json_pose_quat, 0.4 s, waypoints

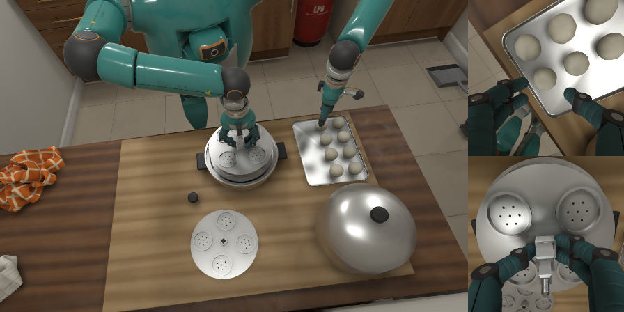R 459 10 127, 0 1 -100, 17 98 1, 20, tips 0 -19 145, 12 18 146, -12 18 146. L 418 302 83, 0 0 -100, 77 -64 0, 46, tips 0 32 145, 12 -31 147, -12 -31 146. Base. Camera 887 -83 805, -50 8 -86, 27 96 -7
{"right": {"position": [0.459, 0.010, 0.127], "rotation": [0.001, 0.088, 0.996, 0.004], "gripper": 0.020, "thumb": [0.000, -0.019, 0.145], "index": [0.012, 0.018, 0.146], "middle": [-0.012, 0.018, 0.146]}, "left": {"position": [0.418, 0.302, 0.083], "rotation": [0.001, 0.906, 0.423, 0.002], "gripper": 0.046, "thumb": [0.000, 0.032, 0.145], "index": [0.012, -0.031, 0.147], "middle": [-0.012, -0.031, 0.146]}, "base": [0.000, 0.000, 0.000]}

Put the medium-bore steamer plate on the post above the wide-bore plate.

{"right": {"thumb": [0.000, -0.020, 0.145], "index": [0.012, 0.019, 0.146], "middle": [-0.012, 0.019, 0.146]}, "left": {"position": [0.418, 0.302, 0.059], "gripper": 0.045, "thumb": [0.000, 0.032, 0.146]}}
